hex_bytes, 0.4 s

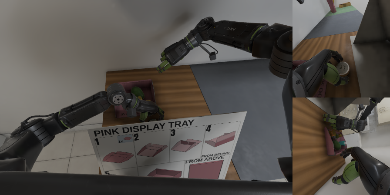R 98 441 491, -36 85 39, -72 1 -69, 78, tips 15 0 124, 23 93 126, 6 93 125, -10 40 66, -21 39 60. L 30 549 230, 18 91 -37, -90 1 -43, 60, tips 15 -9 124, 24 -84 125, 6 -85 125, -10 -40 66, -21 -39 60. Base. Head 2 56. Camera 575, 0 83 56, 100 0 0

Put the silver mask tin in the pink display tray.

8008008008008008003008008008008008008008008008008008008008008008008057F881A8008008007A88027AC8017FD8498007FF8438007F48008097FC7FF806800800800800800
